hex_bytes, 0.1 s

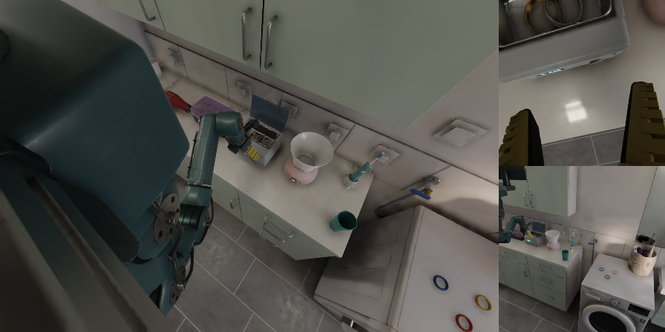R -22 631 422, 15 96 22, 82 1 -57, 92. Base. Camera 1642, 0 87 49, 100 0 0

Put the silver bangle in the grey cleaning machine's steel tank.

800800800800800800013800800800
